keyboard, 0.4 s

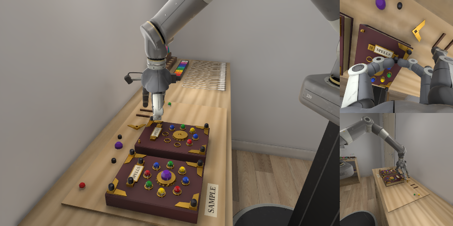R -39 402 735, -1 100 1, -16 -1 99, 7, tips 0 -17 158, 30 98 175, 0 13 160, -30 97 175. Base. Camera 502, 1 47 88, 100 -3 0

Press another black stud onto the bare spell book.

> d10 f10 s1 e1 x7 index 0 -3 1 ring 0 -1 1
